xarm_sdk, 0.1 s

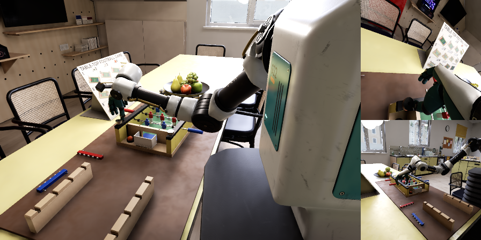R 534 -548 871, 4 -4 -100, 70 -71 5, 52, tips 12 15 124, 24 82 125, 6 82 125, -10 40 66, -21 39 60. Base. Camera 166 289 1286, 11 -89 -45, -99 -13 0
arm.set_servo_cartesian([534.3, -548.3, 871.3, 177.0, 0.0, 44.5])
arm.set_gripper_position(461)
arm.move_thumb(11.7, 15.1, 124.1)
arm.move_index(23.5, 82.3, 125.3)
arm.move_middle(6.3, 82.1, 125.3)
arm.move_ring(-10.0, 40.2, 65.7)
arm.move_little(-21.0, 39.0, 59.5)
base.move(0.0, 0.0, 0.0)

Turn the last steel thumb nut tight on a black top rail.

arm.set_servo_cartesian([529.9, -535.1, 870.9, 177.0, 0.0, 44.7])
arm.set_gripper_position(501)
arm.move_thumb(12.7, 10.6, 124.0)
arm.move_index(23.5, 82.5, 125.3)
arm.move_middle(6.2, 82.6, 125.3)
arm.move_ring(-10.1, 40.4, 65.8)
arm.move_little(-20.7, 38.9, 59.5)
